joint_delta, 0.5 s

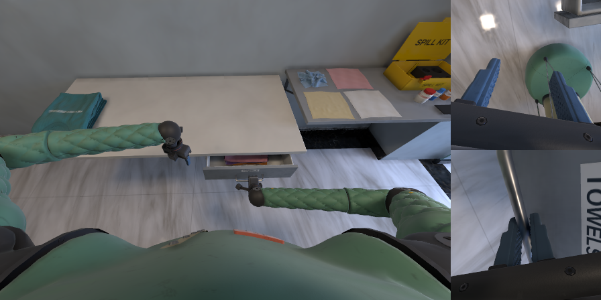R joints 30 46 -92 114 -18 -69 6, 512 -147 686, 70 2 -71, 71 3 70, 12. L joints 57 56 -88 128 60 -81 54, 521 209 901, -1 -1 -100, -34 -94 1, 60. Torso joints 833. Base. Head 0 56. Camera 131 0 1580, 55 0 -83, 0 -100 0

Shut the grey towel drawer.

R521487519467530526483489 L500500500501500500500500 B500500500 E500500
